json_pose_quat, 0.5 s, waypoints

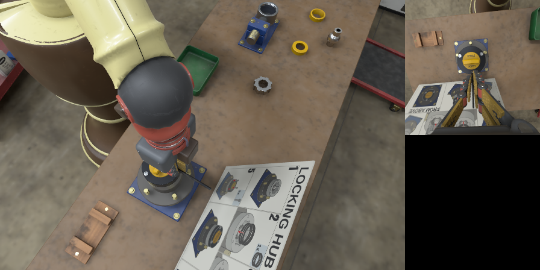R 525 -351 192, 0 -1 -100, 18 98 -1, 4. Camera 629 -487 726, -13 38 -91, 94 35 1
{"arm": {"position": [0.525, -0.351, 0.192], "rotation": [0.001, -0.090, -0.996, 0.005], "gripper": 0.004}}

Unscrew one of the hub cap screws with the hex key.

{"arm": {"position": [0.521, -0.356, 0.192], "rotation": [-0.002, -0.595, -0.803, 0.004], "gripper": 0.000}}
